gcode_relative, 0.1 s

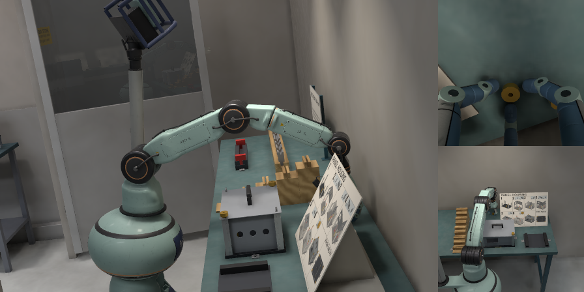R 643 -95 880, 0 0 -100, 84 55 0, 37, tips 0 -27 146, 23 13 146, -23 13 146. Base. Camera 393 -1929 1636, -7 97 -24, 99 4 -13

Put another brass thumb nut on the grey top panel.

G91 G1 X0.0 Y0.0 Z0.0 A0.0 B0.0 C0.0 S28.2
